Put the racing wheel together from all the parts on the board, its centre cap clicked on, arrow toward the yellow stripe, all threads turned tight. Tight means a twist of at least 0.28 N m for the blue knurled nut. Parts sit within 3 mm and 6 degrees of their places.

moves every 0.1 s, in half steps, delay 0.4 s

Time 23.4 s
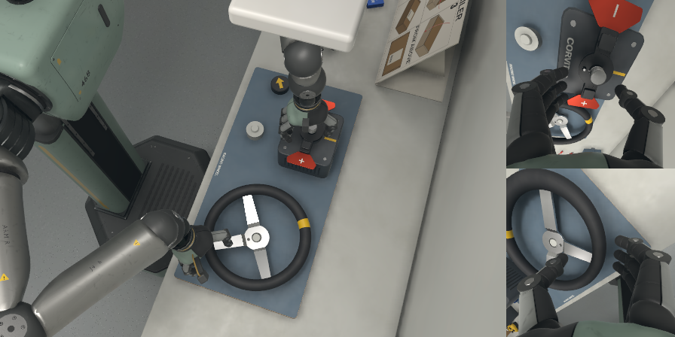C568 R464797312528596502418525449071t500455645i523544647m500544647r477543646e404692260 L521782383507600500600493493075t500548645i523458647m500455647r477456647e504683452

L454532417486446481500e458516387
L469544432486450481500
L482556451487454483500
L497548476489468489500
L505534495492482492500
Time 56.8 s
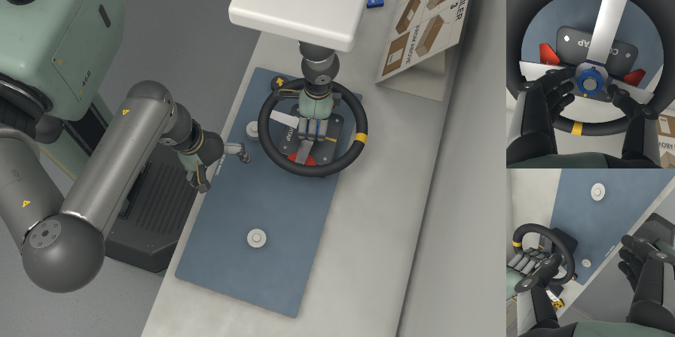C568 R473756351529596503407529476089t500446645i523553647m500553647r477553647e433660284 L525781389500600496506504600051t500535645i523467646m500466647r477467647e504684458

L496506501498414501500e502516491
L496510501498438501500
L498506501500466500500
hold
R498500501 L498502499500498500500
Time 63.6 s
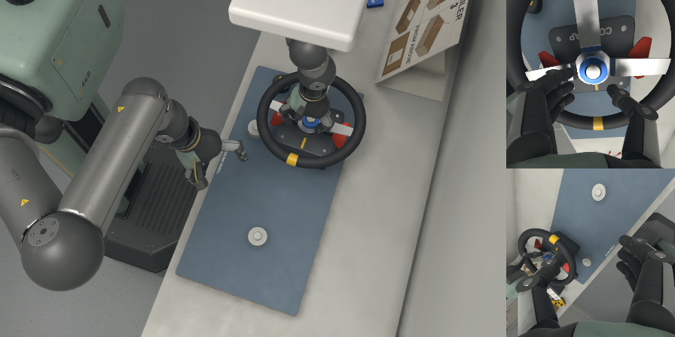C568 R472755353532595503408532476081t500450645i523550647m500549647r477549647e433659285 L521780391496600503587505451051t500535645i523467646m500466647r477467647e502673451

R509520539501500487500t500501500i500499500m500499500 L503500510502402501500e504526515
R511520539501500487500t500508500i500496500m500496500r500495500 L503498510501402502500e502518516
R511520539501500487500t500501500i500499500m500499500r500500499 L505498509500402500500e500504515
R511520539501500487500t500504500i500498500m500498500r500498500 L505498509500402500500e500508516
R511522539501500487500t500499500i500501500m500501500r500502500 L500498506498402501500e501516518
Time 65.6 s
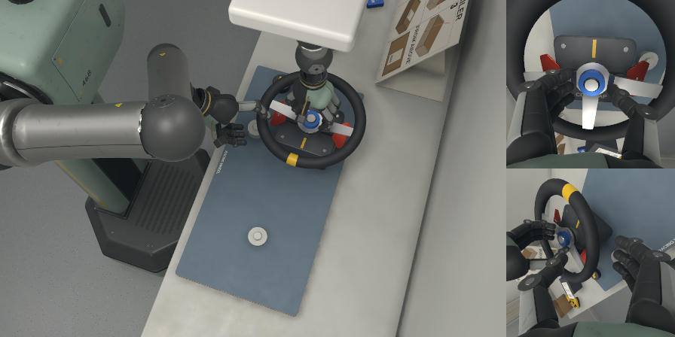C568 R487775386565576505427564477071t500455645i523544647m500543647r477543647e463670333 L525782395503600494408505539051t500535645i523467646m500466647r477467647e504687466

R496500501
L497498497
R496498501
hold
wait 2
R504510501t500503500i500497500m500497500r500496500 L496500499
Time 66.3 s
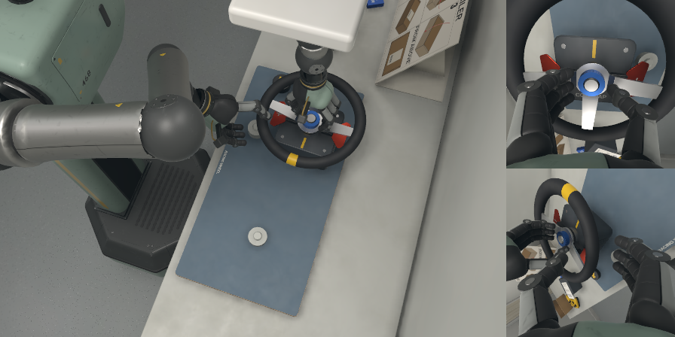C568 R487775386565576505427564477071t500455645i523544647m500543647r477543647e463670333 L525782395503600494408505538051t500535645i523467646m500466647r477467647e504687466

R511522503t500507500i500493500m500493500r500493500 L494504500e500496494
R518530503t500510500i500490500m500490500r500490500 L496506499
R521528502t500512500i500489500m500489500r500489500 L498504499
R518524499t500512500i500488500m500489500r500489500 L498506499
R512514499t500512500i500488500m500488500r500488500
R504506501t500512500i500488500m500488500r500488500
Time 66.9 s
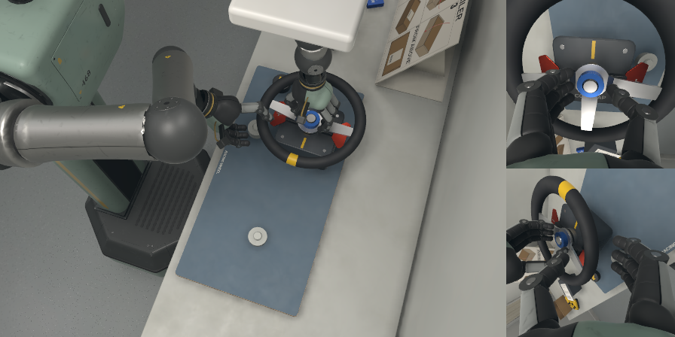C568 R489778387565576505427564477063t500459645i523539647m500539647r477539647e463672333 L524783395503600494408505538051t500534645i523467646m500466647r477467647e504687466

Rt500512500i500489500m500488500r500488500
Rt500504499i500498499m500498499r500498499 Lt500501500
R498498499t500509496i500496498m500495498r500497498
Rt500516493i500492497m500491496r500494497 Lt500499501i500501501m500502500r500502500
Rt500522490i500488496m500487495r500490496 L498508499t500495501i500505501m500505500r500505500
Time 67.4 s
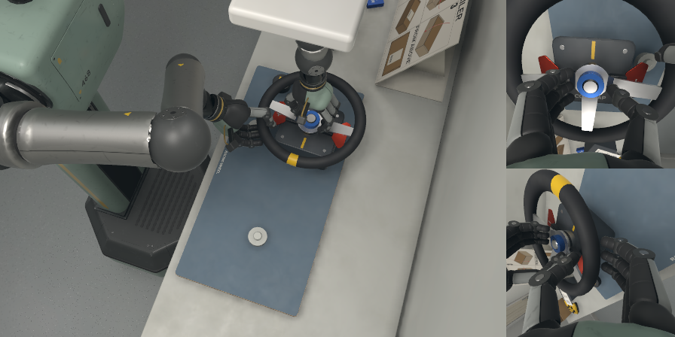C568 R493783387565576505427564477029t500475645i523522647m500522647r477522647e464677331 L524783395502600494408504538051t500535645i523467646m500466647r477467647e504687466

Rt500520491m500487495r500490497 L498510499t500492501i500508500m500508500r500509500
Rt500521491i500487496m500485496r500489497 Lt500488500i500510500m500511500r500511500
Rr500489497 L499512498499500498500t500488500i500511500m500511500r500511500
Lt500488500i500506500m500499500r500505500
Lt500498499i500501499m500502499r500500499
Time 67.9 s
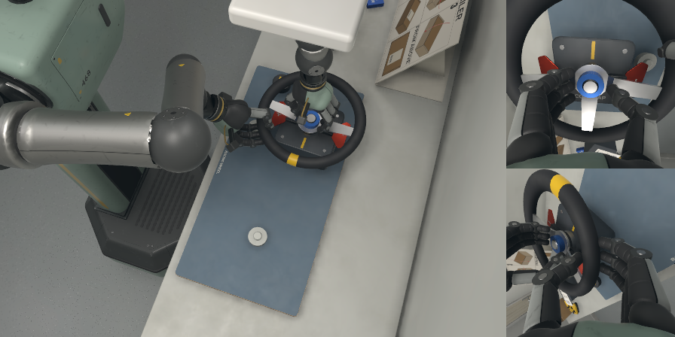C568 R493783387565576505427564477022t500481644i523519646m500520646r477518645e464677331 L524783395502600494408504538047t500534645i523469647m500469647r477470647e504687465

Lt500489496i500503498m500509497r500504498
Lt500481493i500508497m500516496r500510497
Lt500474490i500511496m500519495r500513496
Li500509497
Li500506498m500519495
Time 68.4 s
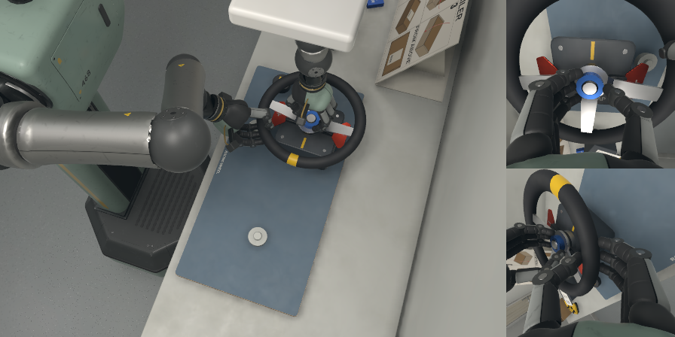C568 R493783387565576505427564477021t500481644i523518646m500520647r477517646e464677331 L524784395502600494408504539040t500528645i523479646m500470647r477479646e504687465

R498498494500496500500
R499498490500492500500
R504498478500484500500 L501502498
R506500469500474500500e474482414 L501502496
R510498462500468500500e462484392
R517498456500464500500e451502376 L500502494
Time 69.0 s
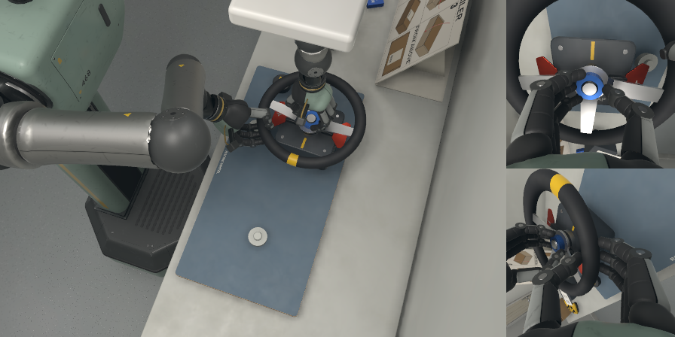C568 R493783387565576505427564477021t500481644i523518646m500520647r477517646e464677330 L524784395502600494408505538038t500527644i523484645m500471647r477481646e504687465

R524498450500462500500e442518371 L503504495
R529496448499462498500e439528384 L501504498
R534496451499462496500e440528402 L500502500
R539496454499462498500e442530416 L501504504i500507498m500521494r500510497
R540496458499462498500e451530437 L499504504
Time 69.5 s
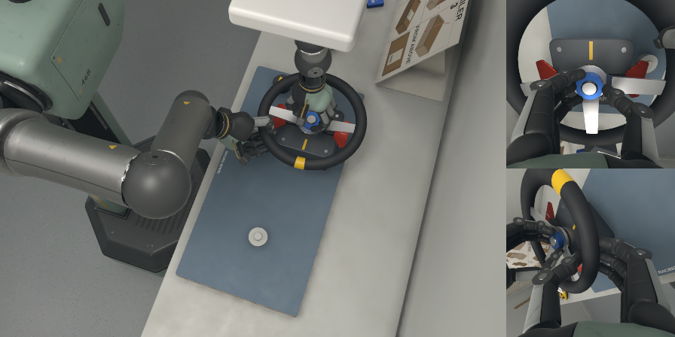C568 R495783381561576520434564461021t500480644i523519646m500519647r477516646e457675308 L524784394503600494408505538038t500526644i523484645m500471647r477482646e504688465

R545496461499462496500e463526454
R548496464501462496500e473524468 L496504507
R553496465501462496500e482524480 L496504507t500479492i500510497m500524494r500512496
R556494468499462496500e496522495 L494504508
R557492472499464496500e511514509 L492504508t500481492m500526493r500514495
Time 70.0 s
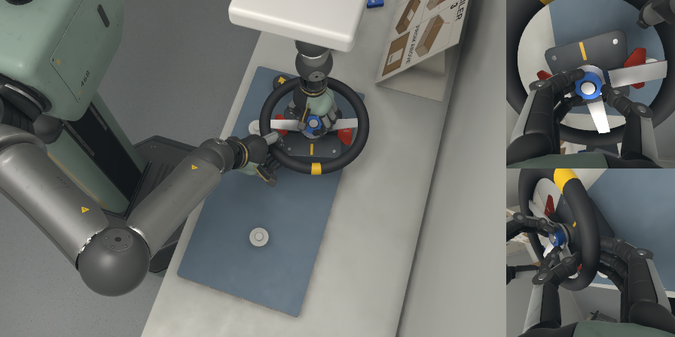C568 R502783371551577540450563441021t500480644i523521646m500520647r477516646e442682284 L525784391503600493408506538038t500525644i523482645m500469647r477481646e504688463

R560492475499464496500 L490504509t500479491m500523495
R559492480498462494500 L488506508
R562490483498464494500 L486506508
R563490489499464496500 L485506506
R564490493498464494500
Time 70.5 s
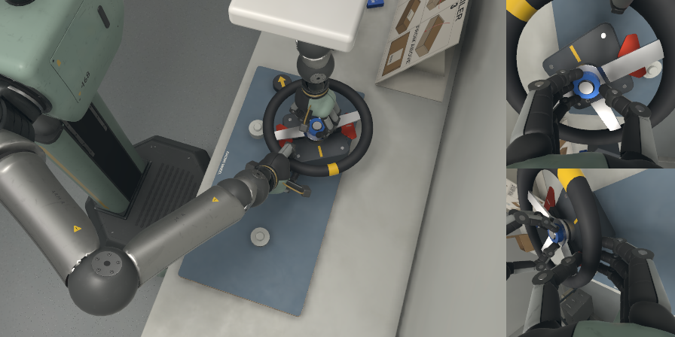C568 R510784364533576555474564428021t500481644i523522647m500520647r477515645e438687280 L526784390504600493408507538038t500522644i523480646m500466648r477478647e504688462

R563486495500464494500 L485510504t500491496i500513496m500525494r500516495
R562486499500464494500 L482510503
R561486504500462494500 L478510502
R556484507500466494500 L477510500t500492497r500517495
R543480505498472494500t500519491i500484495m500487495r500490497 Lt500495498i500512496m500522495r500515495
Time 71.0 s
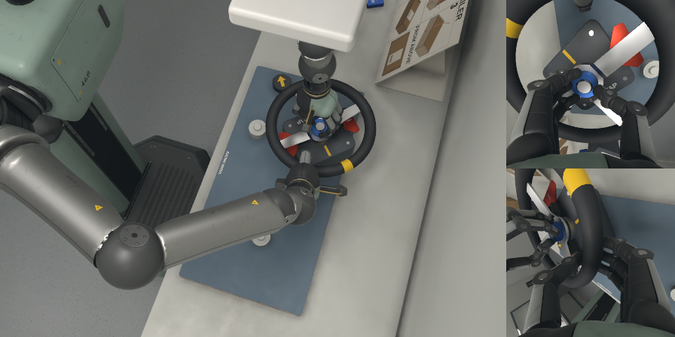C568 R521785361512576564499564423020t500481644i523522647m500519647r477515645e448688290 L527783390505600493408507538031t500512640i523478647m500464648r477476647e504687462

R531478500498480494500t500514494i500486496m500489496r500491498 Lt500499500i500509497m500520496r500512496
R522476498500488494500t500511495i500489496m500491497r500494498 Lt500501501i500508497m500517497r500511497
R517476495501494496500t500507497i500490497m500493498r500496499 L477512500t500500501m500516498r500512497
Rt500505498i500492497m500494498r500497499 Lt500499500i500509497
Rt500503499i500493498m500496498r500498499 Li500510497m500517498r500513497
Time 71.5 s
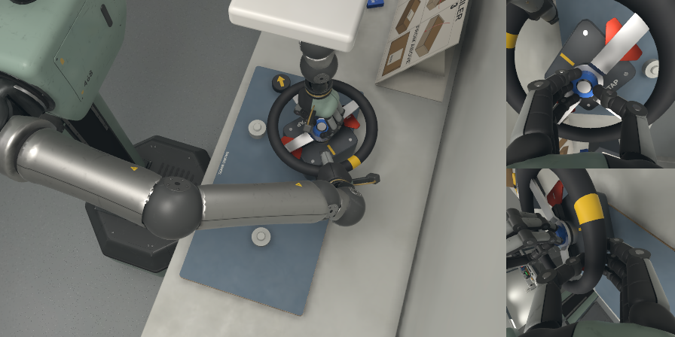C568 R532786362492576565523565427007t500490641i523517646m500515646r477513645e460693310 L528783390505600493408507537028t500512640i523478647m500466647r477476647e504687461

Rt500501499i500494498m500497498r500499499 Lt500498499m500518497r500513496
R507480496t500500499i500495499m500497499r500500499 L479510500m500517497
R499488498499500496500t500501500i500498499m500498500r500499500 L485502500503502503500t500506502i500503499m500511499r500506498
R492494500498500499500t500501500i500499499m500499500r500499500 L494494500502500499500t500521504i500489500m500498500r500491499
R490496501498500501500t500499500i500500499m500499499r500499500 L494490502499500498500t500531505i500485501m500489500r500486500
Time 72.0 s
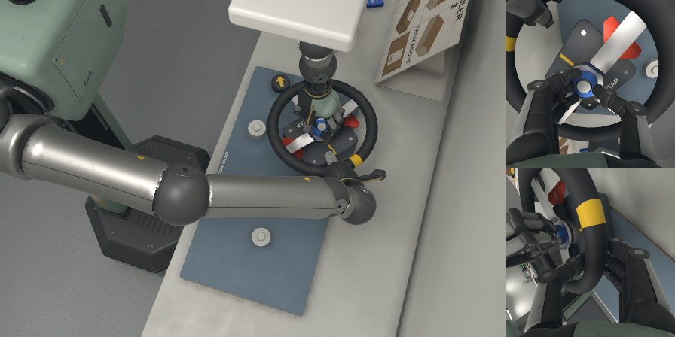C568 R534785362488575565527565429009t500489642i523518647m500515647r477513646e462695315 L528783390506600493407508537027t500512640i523478647m500467647r477475648e504687461

Ri500500499m500500499r500500499 L496488501t500530503i500479500m500487499r500483500
Rt500498500i500500499m500500499r500501499 L498488501t500519501r500486500
Rt500497500i500502499m500502499r500503499 L498488501500502500500m500496500
Rt500492501i500505499m500506499r500507500 L498480501499512498500
Rt500487502i500509499m500510499r500512500 L496470501501522496500
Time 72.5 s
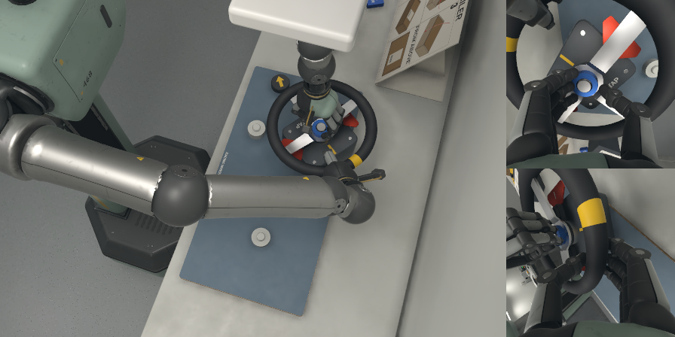C568 R533785362489576564528564429011t500488642i523521648m500517647r477515646e462694315 L527782390507600494407508537044t500527644i523471647m500465647r477470647e504687461

R494494500495504497500t500484502i500512499m500514500r500513501 L495458505500536492500
R489492499491508496500t500484502i500514499m500516500r500512501 L498450515499546488500
R485488498481516493500t500485501i500512500m500513500r500511501 L500458531501550487500e489466542
R481486499474522488500t500486500i500509500m500509500r500511500e483448469 L502474545503550487500
R477482498467526486500t500487500i500507501m500507500r500511500e481454470 L502488553502552485500
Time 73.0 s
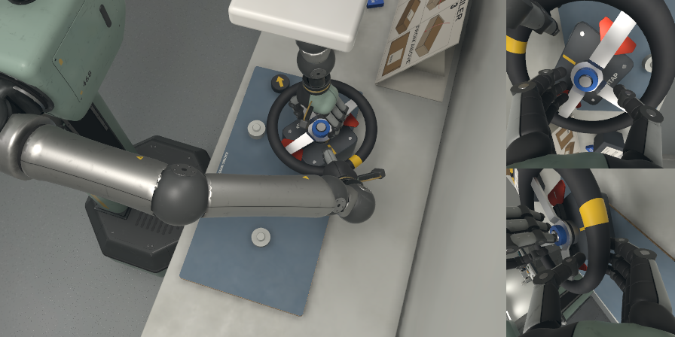C568 R533785363488576564528564429025t500481643i523527647m500524646r477522646e462694315 L527778390507599493411510545072t500545645i523456647m500456647r477456647e504684463

R475484499465526487500i500503500e484456480 L503498555502550485500
R477484498463526485500t500494500i500501500e488454495 L505506557504550484500
R479486500463528485500e498458515 L505508555504550484500
R480490501463528485500e505462532 L503512555506550484500
R482492501465528485500e510466545 L505510555506550484500
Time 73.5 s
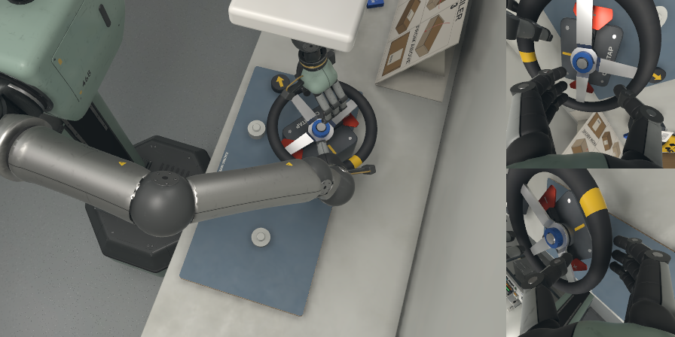C568 R530782362504587549519547414063t500460645i523543646m500542646r477540647e457682307 L528769399515598488442519580072t500546645i523456647m500456647r477456647e500677476

R482492501467526486500 L504514551506546484500
R484492500470524488500 L503514543506540484500
R487496499477518492500 L504514528505530488500
R491496498486510495500 L503512512504518493500
R495498497493504498500 L501508502501508498500
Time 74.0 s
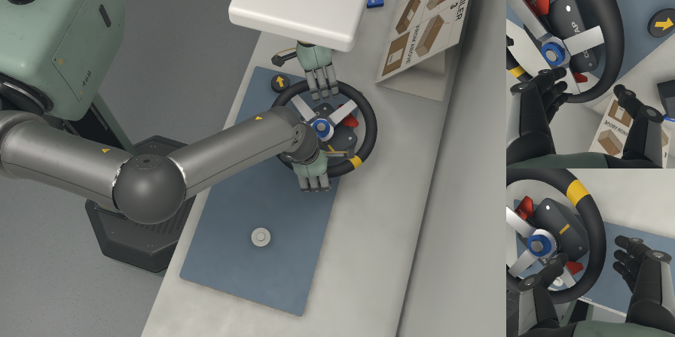C568 R525780361525596513499514401071t500455645i523544646m500544646r477544647e456670310 L531772414522596483488520597072t500546645i523456647m500456647r477456647e494678493

hold
hold
hold
R496498501
hold
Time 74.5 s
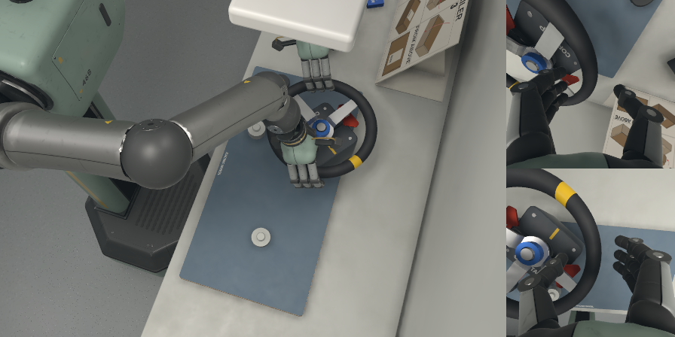C568 R523778361532594492486496401072t500455645i523544646m500544646r477544647e459666320 L532776421526595480514517598072t500546645i523456647m500456647r477456647e491681501

hold
R496500499
hold
hold
hold
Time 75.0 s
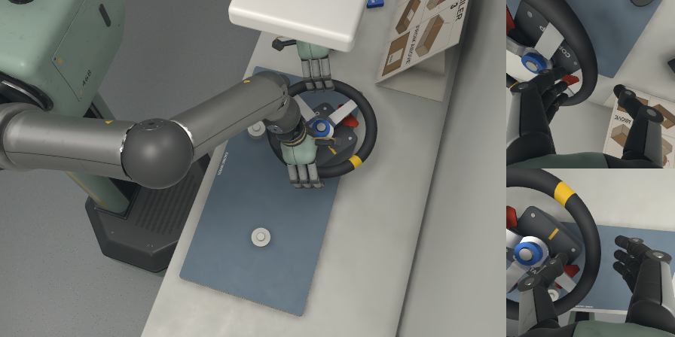C568 R523779361532594491486496401072t500455645i523544646m500544646r477544647e459666321 L532776421526595480514517598072t500546645i523456647m500456647r477456647e491681501

R501504496t500504500i500496500m500496500r500497500 L499508496t500497500i500503500m500503500r500503500
R505510495t500507500i500493500m500493500r500493500 L500520494t500493500i500507500m500507500r500507500
R507516494500498500500t500510500i500490500m500490500r500490500 L502528491502498499500t500490500i500510500m500510500r500510500
R507518494t500512500i500489500m500489500r500489500 L504528493t500489500i500511500m500511500r500511500
R505514495t500512500i500489500m500488500r500489500 L502524493t500488500i500512500m500511500r500511500
R501508498t500512500i500488500m500488500r500488500e505520495 L503514495t500488500i500512500m500512500r500512500
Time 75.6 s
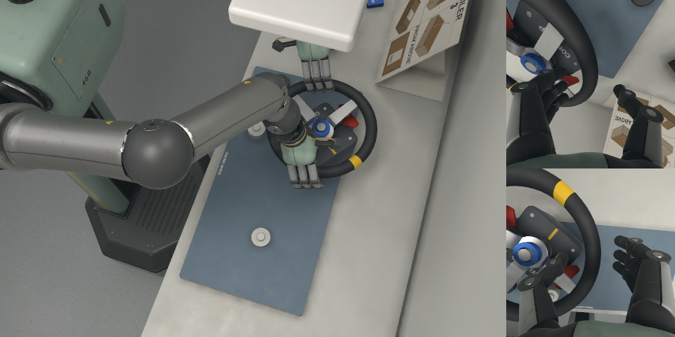C568 R523780361532594492486496401068t500456645i523542646m500542646r477543647e459667320 L532777420525595480514517598070t500545645i523458647m500458647r477457647e491681501

R498502499t500512500i500488500m500488500r500488500 L499504498t500488500i500512500m500512500r500512500
Rt500512500i500488500m500489500r500488500 L498500499t500488500i500512500m500512500r500512500
Rt500503499i500499500m500499500r500498499 Lt500498499i500501499m500501499r500501499
Rt500509496i500497498m500496498r500496498 Lt500493497i500502498m500502498r500503498
Rt500517493i500493497m500491497r500493497 Lt500485493i500506497m500506497r500507496
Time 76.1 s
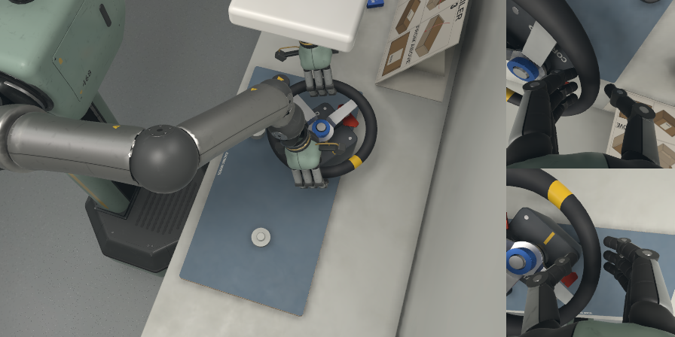C568 R525783360532594492487496401036t500472645i523526647m500526646r477526647e460671320 L534784419526595481513516598038t500529645i523474647m500474647r477474647e493684497

Rt500523490i500489496m500488496r500489496 Lt500479490i500511496m500510496r500512496
Rt500521491m500488496 Lt500482492m500510497
Rt500522491i500488497m500486496r500489497 Lt500480492i500513496m500513496r500515496
hold
R497494497
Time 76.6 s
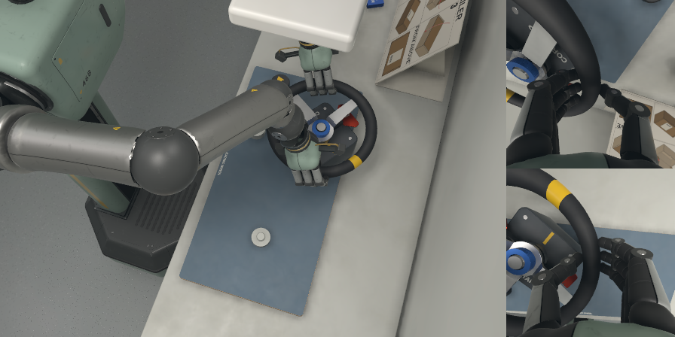C568 R525784360532594492487496401023t500480644i523519646m500521646r477518645e460671320 L534784419526595481513516598023t500520643i523479646m500480646r477478646e493685497

Rt500522490
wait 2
R499494496500496500500 L492494500500496500500
R501492496500494500500e499510488 L488490501500494500500
R507490496500488500500e499518482 L478490502500488500500
R513490496502482499500e497512482 L469492502500482500500
R520490497501476498500e498502492 L461492500500476500500
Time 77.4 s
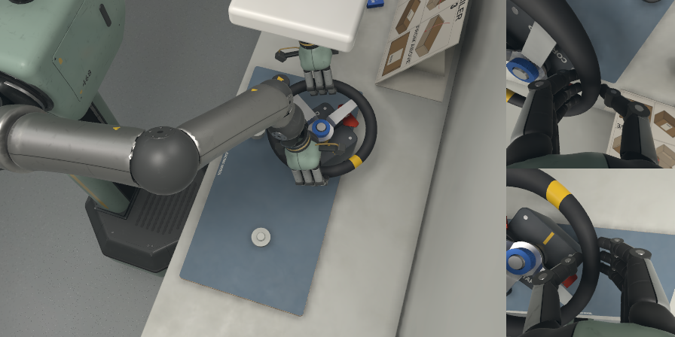C568 R525783360532594492487496401022t500480644i523518646m500520646r477517646e460671320 L534784419526595481513517598022t500520643i523480646m500480646r477478646e493685497

R522490496499472498500e499502498 L454492500501474502500
R520490499500472500500 L456492498499472502500
R523490500499472498500 L455494496499472502500
R523490502499472498500 L454494492500472500500e516490467
R521490502499472498500 L456492491500472500500
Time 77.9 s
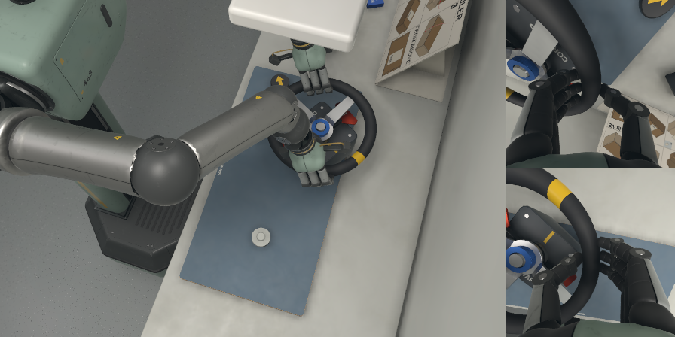C568 R528783360532595497500497400022t500480644i523518646m500520646r477517646e460673317 L529784419529594484500517599022t500520644i523481646m500481646r477478646e493685497

R520490505499470498500 L456494489499472502500
R521488507501470498500 L455494488499472502500
R521488509502472499500 L455494486501472502500
R519490509500472500500 L456494485501472502500
R519488509499474498500 L460494484499474502500
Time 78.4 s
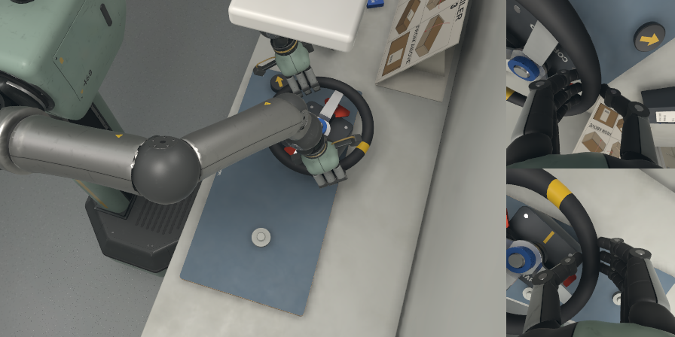C568 R534783361532595504525496403022t500480644i523518646m500520646r477517646e460674317 L521783419532594492475517595022t500520644i523481646m500481646r477478647e496683491

R515488508499478498500 L465494485498478501500e511482456
R510488508499484498500 L470494488498484501500e507476457
R505490505501490498500 L476494490e503478472
R499492498501498498500 L488498495501500502500
R492496494499506498500 L496500501501506502500
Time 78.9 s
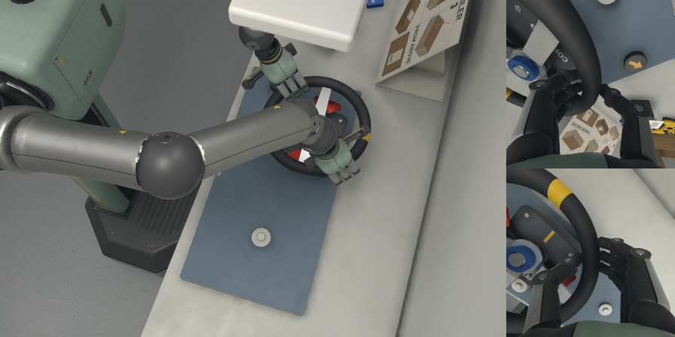C568 R539783364529595512549496413022t500480644i523518646m500519646r477516646e461675320 L512783416533594500452517586022t500520644i523481646m500481646r477478646e500683480

R487498489500512500500 L501500504499510502500
R485498490500514500500 L506498507498514501500
R489496491 L504498505500510500500
hold
R496496495 L496498499
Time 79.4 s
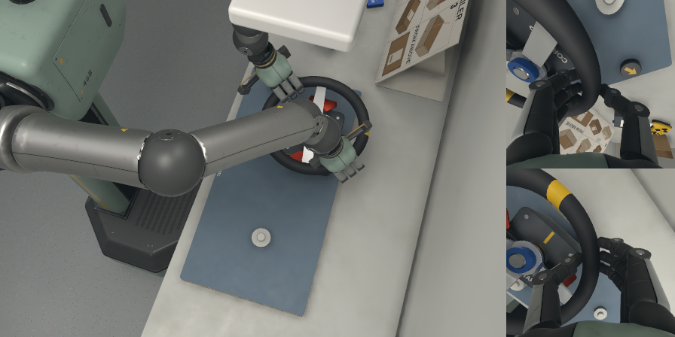C568 R540783365530594514553496416022t500480644i523518646m500519646r477517646e461675321 L510784415533594502448517584022t500520644i523481646m500481646r477479646e501679475

hold
Rt500517493i500492497m500490497r500492497 Lt500485494i500509497m500509498r500511497
Rt500506498i500497499m500497499r500497499 L496496499t500495498i500503499m500503499r500504499
R497494497500502500500t500499500i500501500m500501500r500501500 Lt500501500i500499500m500499500r500499500
L496496499
Ri500501500m500501500r500501500 Lr500499500
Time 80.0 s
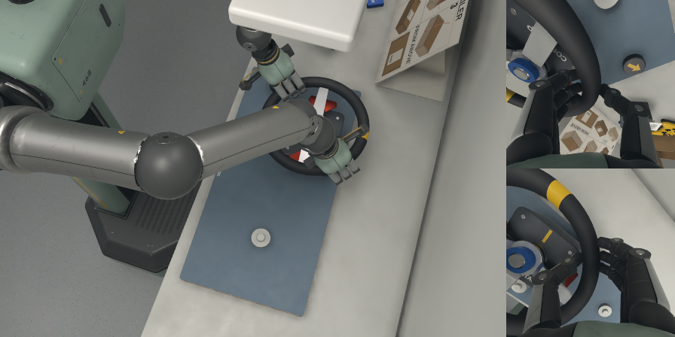C568 R539783364530594512548496412022t500480644i523518646m500519646r477516646e461675319 L511784416533594499453517587022t500520644i523481646m500481646r477479646e500679479

Rt500500499i500501500m500501500r500501500 L496496499t500501500i500499500m500499500
R498496499t500498500i500503500m500503500r500503500 L496494499t500503500i500498500m500497500r500498500
R495488495500502500500t500494500i500508500m500507500r500509500 L494486500t500508501i500492500m500493500r500493500
R489478491500508500500t500489500i500511500m500510500r500512500 L489476497500502500500t500511501i500488500m500490500r500489500
R473462478502516501500t500487500i500512500m500511500r500513500 L490456486503510503500t500510501i500489500m500491500r500492500
R458448468504524501500t500488500i500512500m500512500r500512500 L498444471507520509500t500507500i500495500
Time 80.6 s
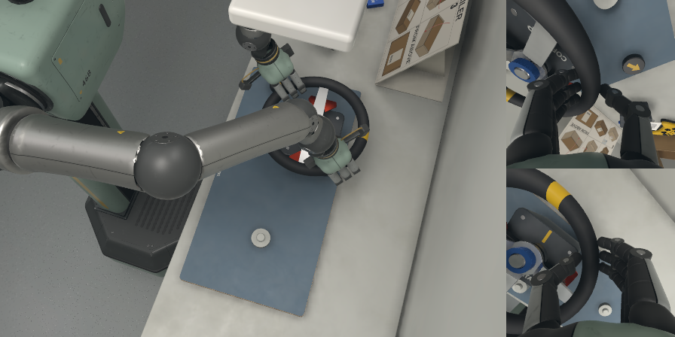C568 R539783364531594512547496412026t500477645i523519646m500521646r477519646e461674319 L511783416533594499453517587026t500522644i523478647m500478646r477476647e500679479

R443444460504530501500t500488500i500512500m500512500r500512500 L516464452509532516500
R433446454502532501500t500488500i500512500m500512500r500512500 L533490439512546522500e509490456
R433450452502532499500t500488500i500512500m500512500r500512500 L545506436511552524500e512500447
R433454452502532499500t500488500i500512500m500511500r500512500 L548512439507552525500e513508440
R432456457504532501500t500491500i500509500m500508500r500509500 L543518445504552524500
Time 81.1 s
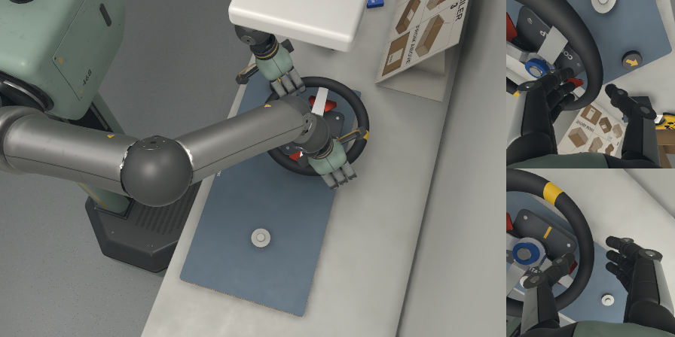C568 R534775359531594510537497407051t500465645i523533646m500534647r477533646e457668313 L510775414530596499459514590048t500533645i523466647m500468646r477467647e499674479

R435460460504530501500t500494500 L538520450501548520500
R445466467502524499500 L531518460500540516500
R458474474502518499500 L523518471499532513500
R470484483500512500500i500501500 L514516484498522509500
R483490490500506500500 L505516495497512505500
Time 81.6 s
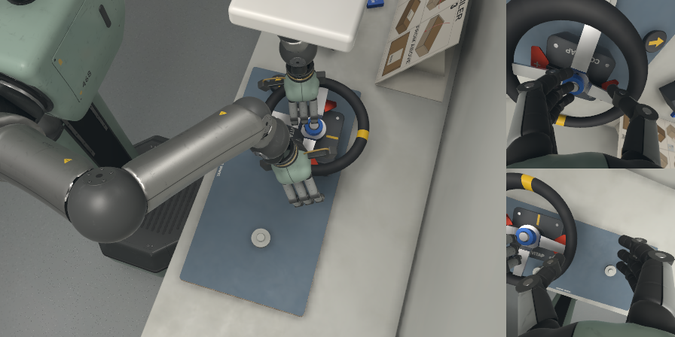C568 R516762347534594502507500400085t500449645i523550647m500551647r477551647e444658298 L521777397506600498502502600050t500535645i523466647m500467646r477467647e502674464

R491494496
hold
hold
hold
hold
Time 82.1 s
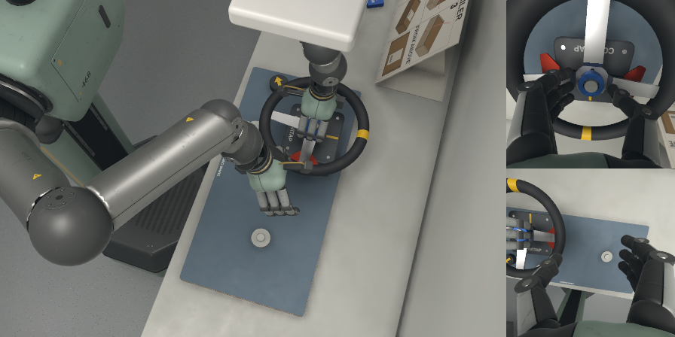C568 R507756340535594499492502400089t500446645i523553647m500552647r477553647e436654291 L526782390493600498528504596050t500535645i523466647m500467646r477466647e503678454

hold
R499500502 L499500502
R501502502
hold
hold
R496498501
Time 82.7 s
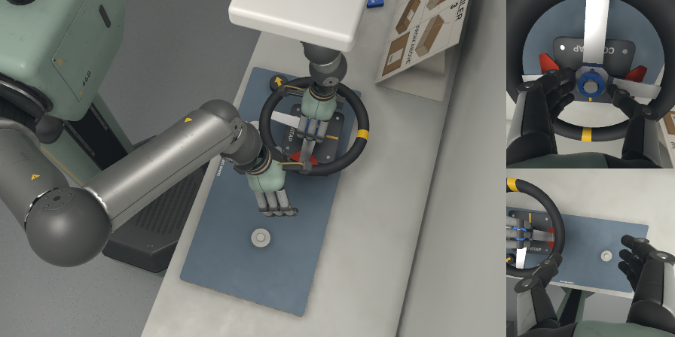C568 R506756340535594499492502400089t500446645i523553647m500552647r477553647e436654291 L526782390494600497528505596050t500535645i523466647m500467646r477466647e503678454

hold
L496500501t500497500i500504500m500503500r500504500
L496504501t500493500i500507500m500507500r500507500
L497506503t500490500i500510500m500510500r500510500
L496508501t500488500i500511500m500511500r500511500
Lt500489500i500505500m500499500r500505500
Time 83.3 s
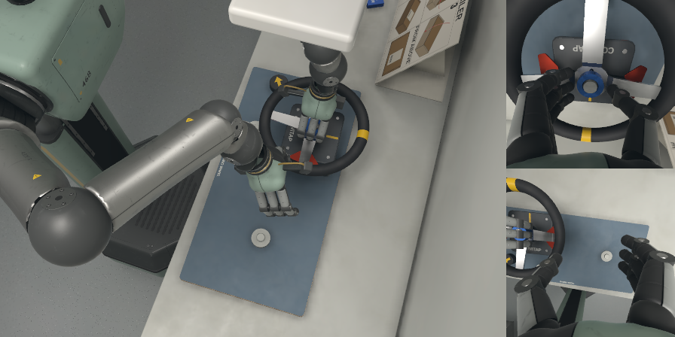C568 R507756340535594499492502400089t500446645i523553647m500552647r477553647e436654291 L526782390494600497528505596050t500535645i523466647m500467646r477466647e503678454

Lt500502500i500505500r500505500
Lt500495498i500502499m500504499r500502499
Lt500494498i500502499m500507499r500503499
R498498501 Lt500492498i500502499r500502499
Lt500492498m500507499
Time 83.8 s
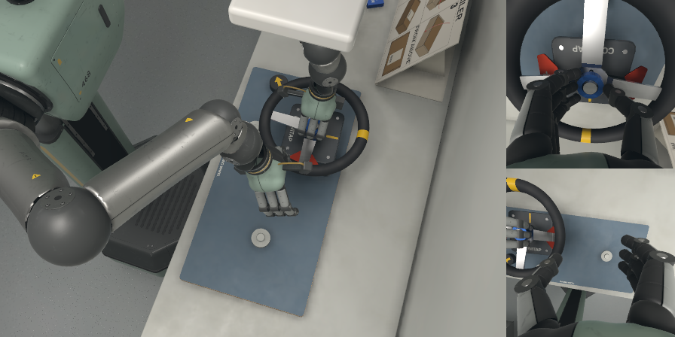C568 R506756340535594499492502400089t500446645i523553647m500552647r477553647e436654291 L526783390494600497528504596038t500528646i523478647m500472647r477478647e503679455

Lt500491498m500508499r500502499
L498504501502512501500
L498504501502532499500t500489497i500502499r500503499
L496504499500558500500t500489497m500509498r500504499e496484472
L496504499500582500500
L496504499502596499500t500487496i500502500m500510498
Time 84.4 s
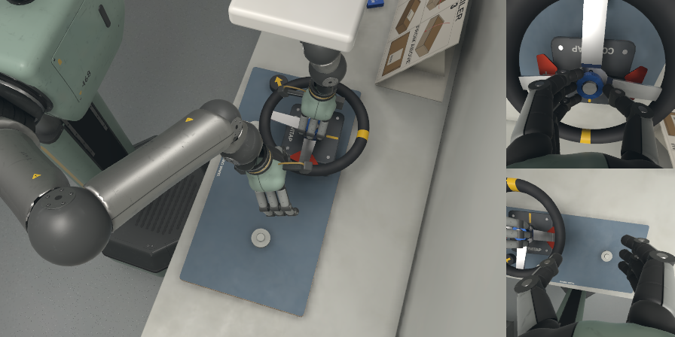C568 R507756340535594499492502400089t500446645i523553647m500552647r477553647e436654291 L526783390494600497528505596039t500528645i523481646m500471646r477479646e503679455

L496504499502602499500e495492468
L494504500501604498500t500485496i500502500m500511498r500505499e498500478
L494504500501604498500e499504482
L494504500502602499500t500484495i500502499m500512498r500506499e500506484
L492504502502602499500
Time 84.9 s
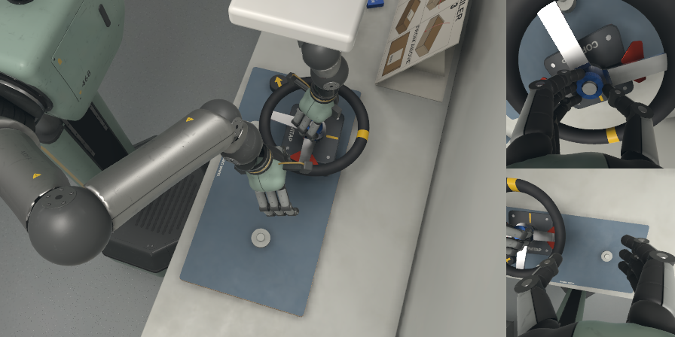C568 R507756340535594499492501400089t500446645i523553647m500552647r477553647e436654291 L526783390493600501576504565038t500527645i523483645m500471646r477480646e502674449

L492504502502604499500t500482494i500503499m500513497r500506498e499502490
L492504502502604499500e501506496
L493504504502602499500t500481493m500513497r500507498e502508501
L493504504501602498500t500480493m500514497e501500502
L493504504501602498500e502506508
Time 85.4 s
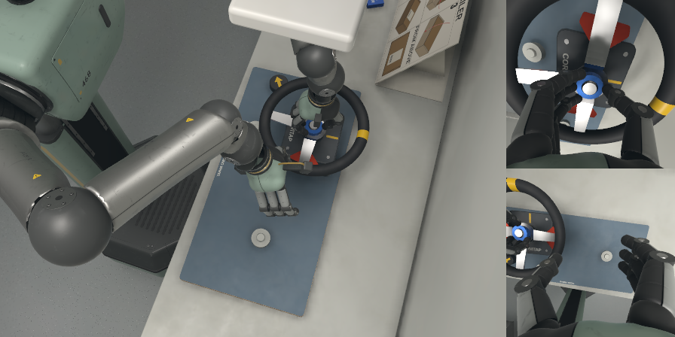C568 R507756340535594499492502400089t500446645i523553647m500552647r477553647e436654291 L527783390498600506597504476038t500527645i523484645m500471646r477480646e501673445

L493504504502604499500e501502510
L493504506500604500500e502504514
L493504506500602500500e501500512
L493504506502602499500
L494504508502602499500e502500514
